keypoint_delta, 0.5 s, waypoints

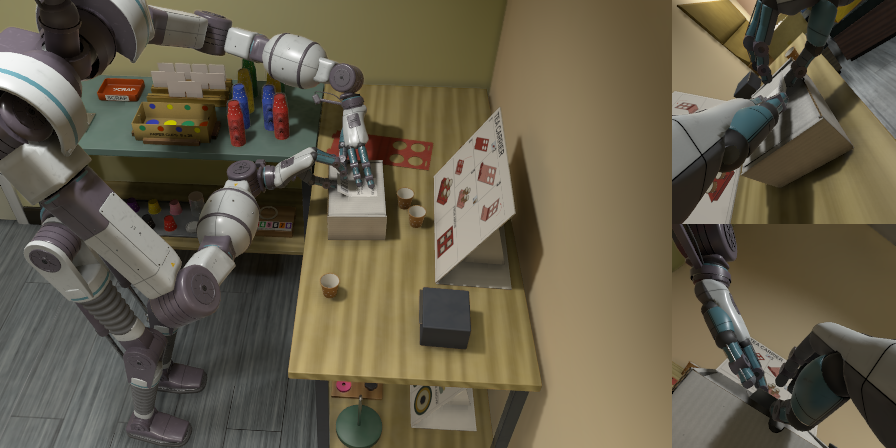R 7 1154 1352, 87 49 -2, 49 -87 4, 21, tips 22 35 154, 30 76 155, 6 76 155. L 75 1216 1477, 22 97 -6, -11 9 99, 36, tips 72 -128 92, 38 -178 119, 6 -190 126. Base. Camera 1279, 0 70 71, 100 0 0

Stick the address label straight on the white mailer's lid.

R489496500503497501498505500t498504499i500499500m500500500 L500503499500500501499503510i500505505m501503503 B500500500
